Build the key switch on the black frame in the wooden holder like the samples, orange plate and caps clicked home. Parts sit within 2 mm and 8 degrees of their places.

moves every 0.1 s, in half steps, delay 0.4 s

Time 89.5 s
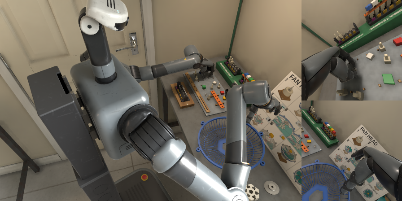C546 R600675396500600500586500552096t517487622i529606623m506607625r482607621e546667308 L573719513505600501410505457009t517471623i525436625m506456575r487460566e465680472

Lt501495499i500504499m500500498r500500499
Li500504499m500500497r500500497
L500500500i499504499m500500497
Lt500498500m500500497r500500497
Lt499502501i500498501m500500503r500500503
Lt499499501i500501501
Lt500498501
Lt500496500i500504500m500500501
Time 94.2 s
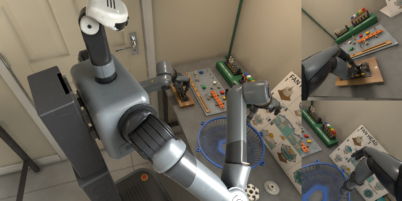C546 R600675396500600500586500552096t517487622i529606623m506607625r482607621e546667308 L532711472504600502416505445000t516464624i524442625m506456568r487459561e425694451

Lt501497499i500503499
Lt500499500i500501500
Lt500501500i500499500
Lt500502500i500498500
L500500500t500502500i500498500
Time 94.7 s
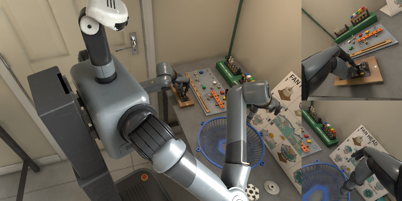C546 R600675396500600500586500552096t517487622i529606623m506607625r482607621e546667308 L532712472504600502416505445000t516464624i524442625m506456568r487459561e424694450

Lt500503500i500497500
Lt500504500i500497500m500500501r500500501
Lm500500503r500501503
Lm500500505r500501504
hold
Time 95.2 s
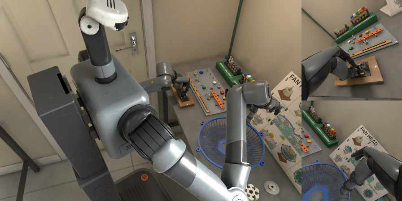C546 R600675396500600500586500552096t517487622i529606623m506607625r482607621e546667308 L532712472504600502416505445003t516467624i525439625m506456568r487459561e424694450

L500496500
L500492500
L512490501502498499500m500500501r500500501
L531490501502494499500
L559494503500492500500t501501500i500499500m500500502r500500502
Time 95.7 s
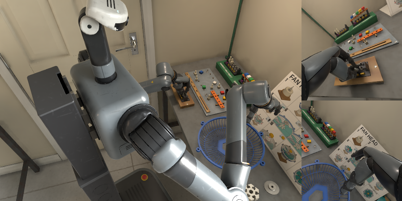C546 R600675396500600500586500552096t517487622i529606623m506607625r482607621e546667308 L532712472504600502416505445007t516470624i525437625m506456573r487460564e424694450

L584500504500492500500
L597506505500492500500
L600510505500490500500
L590514503499490498500e579484513
L570516502501492497500e557480526
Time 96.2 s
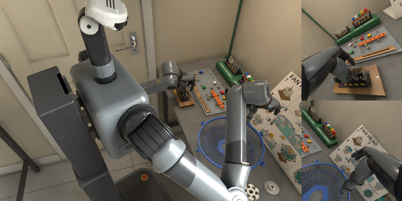C546 R599675396500600500586500552096t517487622i529606623m506607625r482607621e546667308 L544710473504600503419505441008t517471624i525436625m506456575r487460566e438695452

L541514503501494497500e532484525
L516510501
L503506501
hold
hold
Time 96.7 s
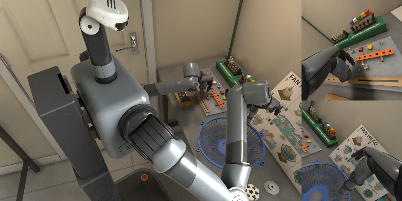C546 R600676396500600500586500552096t517487622i529606623m506607625r482607621e546667308 L564714474504600503424505435009t517471624i525436625m506456575r487460567e455692455

hold
hold
L500500500
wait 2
L500508500
L500518500
L498520501498500501500
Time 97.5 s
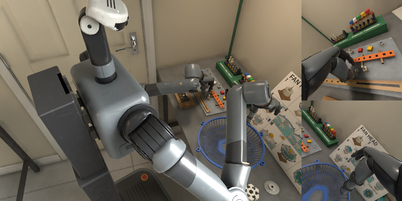C546 R600675396500600500586500552096t517487622i529606623m506607625r482607621e546667308 L565715474505600503425506435009t517471624i525436625m506456575r487460567e456691456

L498514501
L500510500
L499510498
hold
L500502500
hold
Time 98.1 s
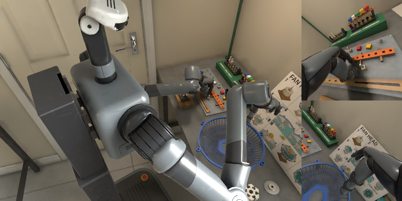C546 R600675396500600500586500552096t517487622i529606623m506607625r482607621e546667308 L565719474505600502425505435009t517471624i525436625m506456575r487460567e456691455

hold
L500500500t500499500i500502500
Lt500497500i500504500
L500498500t500495500i500506500
Lt500495500i500506500
Lt500495500i500506500
Lt500499500
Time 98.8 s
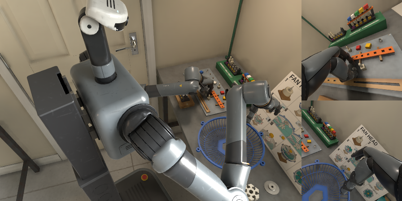C546 R599675396500600500586500552096t517487622i529606623m506607625r482607621e546667308 L565719474505600502425505435008t517471624i525436625m506456575r487460567e456691455

L500500500t500496499i499505498m500500499r500500499
Lt501495498i500506497m500500497r500500497
Lt501492498i499507498
Lm500500497r500500497
L500494500i499507498m500500497r500500497
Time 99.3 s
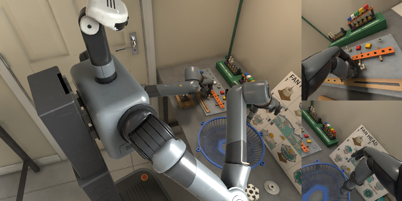C546 R600675396500600500586500552096t517487622i529606623m506607625r482607621e546667308 L565719474505600502425505435001t517467624i524443626m506456575r487460567e456691455

L496486500m500500497r500500497
L479478501500504500500
L454472506500506500500m500500497r500499498
L426470511500508500500
L406470512500508500500
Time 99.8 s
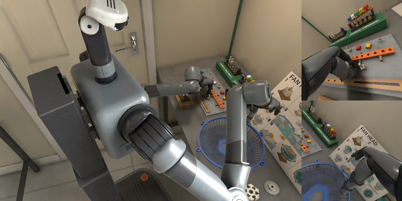C546 R600675396500600500586500552096t517487622i529606623m506607625r482607621e546667308 L565719474505600502425505435000t516466624i524443626m506456571r487459563e456691455

L397474511501508502500
L399478511501510502500e404496508
L418486508500510500500e417490506
L441492506498508501500
L469500504
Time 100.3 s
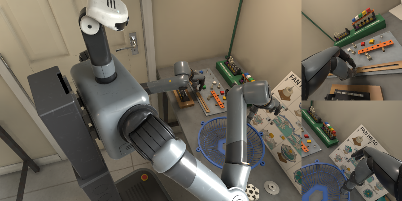C546 R600675396500600500586500552096t517487622i529606623m506607625r482607621e546667308 L547711476505600502421506439000t516466624i524444625m506456567r487458560e437693457

L490506502
hold
hold
hold
hold
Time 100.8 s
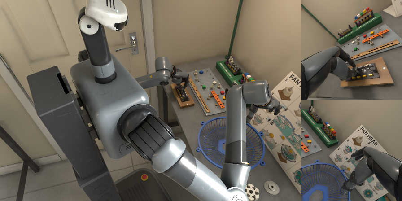C546 R599675396500600500586500552096t517487622i529606623m506607625r482607621e546667308 L531708478505600502417505445000t516466624i524444625m506456567r487458560e423691457

hold
hold
L500502500
L500504500502502499500
L500508500
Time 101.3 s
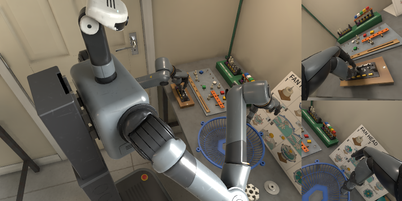C546 R600675396500600500586500552096t517487622i529606623m506607625r482607621e546667308 L531709478505600502417505445000t516466624i524444625m506456567r487458560e423691457

L500510500
L500512500
L500512500
L500508500t503493498
hold
hold
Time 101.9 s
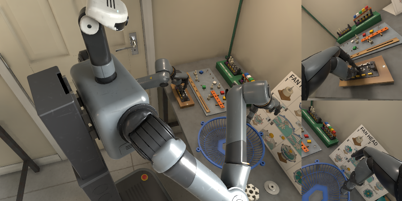C546 R600675396500600500586500552096t517487622i529606623m506607625r482607621e546667308 L531711478505600502416505446000t516466624i524444625m506456567r487458560e422691457

hold
Lt501497499i500504499
Lt499500500i500501500
Lt500501500i500499500
Lt500502500i500498500
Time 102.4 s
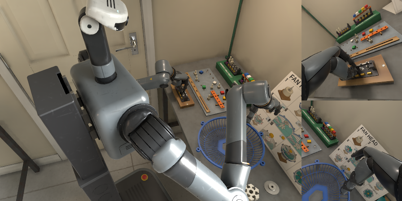C546 R600675396500600500586500552096t517487622i529606623m506607625r482607621e546667308 L531712478505600502416506446000t517466624i524444626m506456567r487458560e422691457

Lt500502500i500498500
Lt500503500i500497500
Lt500504500i501494500m500500503r500501503
Lt500502500i500495499m500500505r500501505
Lm500500506r500501505
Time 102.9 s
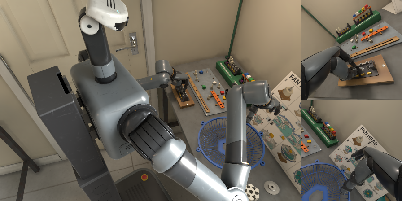C546 R600675396500600500586500552096t517487622i529606623m506607625r482607621e546667308 L531712478505600502416506446003t517468624i525441626m506456567r487458560e422691457

Lm500500505r500500504
L500498500i500501500
L500494500i500501500
L505490497r500500501
L515488495500502500500
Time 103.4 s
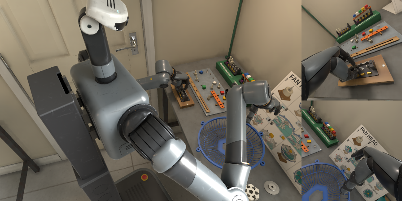C546 R600675396500600500586500552096t517487622i529606623m506607625r482607621e546667308 L531712478505600502416506446009t517471624i525436625m506456572r487460565e422691457

L534490488500504500500i500499500
L555492480500504500500
L574492474500504500500
L589496469500504500500
L596498465500504500500
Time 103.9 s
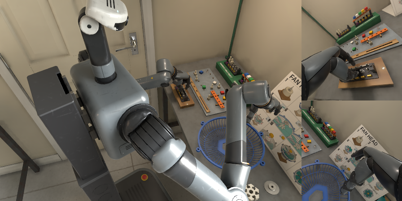C546 R599675396500600500586500552096t517487622i529606623m506607625r482607621e546667308 L534710477505600502416506446008t517471624i525437625m506456574r487460567e424692457

L596500465500504500500
L596502465499506498500
L596504465499506498500
L597506462499504498500e583470507
L597508462499504498500e583458520
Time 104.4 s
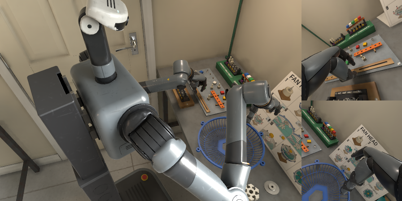C546 R600676396500600500586500552096t517487622i529606623m506607625r482607621e546667308 L556709469504600502414505449009t517471624i525436625m506456574r487460567e444692458

L591510468499504498500e577452523
L581512470499504498500e570456511
L565512478499504498500e555460509
L541512485499504498500e535472508
L522512494499504498500
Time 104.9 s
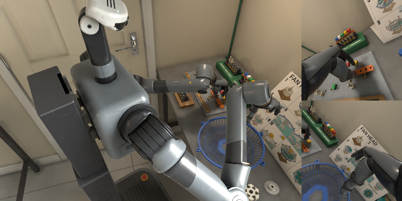C546 R600675396500600500586500552096t517487622i529606623m506607625r482607621e546667308 L582711460504600502412505453009t517471624i525436625m506456574r487460567e468685459

L506512499
L500508500
hold
hold
hold
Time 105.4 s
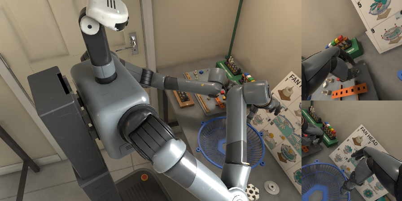C546 R600676396500600500586500552096t517487622i529606623m506607625r482607621e546667308 L594714455504600501410505456009t517471624i525436625m506456574r487460567e481676461

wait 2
L498508501
L498516501502500499500e497498508
L498518501e498494514
L499514503e499492512
L500512500e500496504
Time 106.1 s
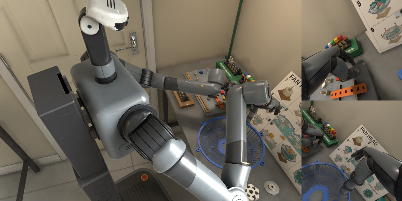C546 R600675396500600500586500552096t517487622i529606623m506607625r482607621e546667308 L594715455505600501410505456009t517471624i525436625m506456574r487460567e481676461

L500510500
hold
hold
hold
Lt500497499i500502499
